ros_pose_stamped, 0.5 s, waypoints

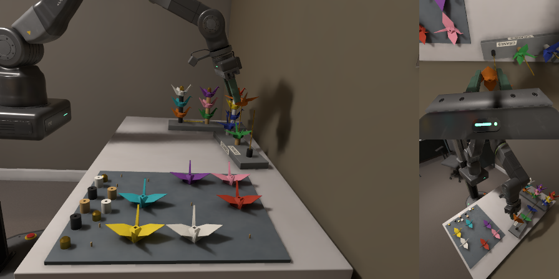R 753 -123 233, 38 5 -92, -14 99 -1, 36. Base. Camera 598 -1026 381, 9 95 -31, 99 -7 7
pose: {position: {x: 0.7530, y: -0.1230, z: 0.2327}, orientation: {x: -0.070, y: 0.978, z: 0.011, w: 0.197}}
gripper: {position: 0.0355}
base: {forward: 0.0000, left: 0.0000, turn_left: 0.000}

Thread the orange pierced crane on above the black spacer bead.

pose: {position: {x: 0.8035, y: -0.0946, z: 0.2292}, orientation: {x: -0.078, y: 0.977, z: 0.016, w: 0.198}}
gripper: {position: 0.0354}
base: {forward: -0.0001, left: -0.0001, turn_left: 0.000}
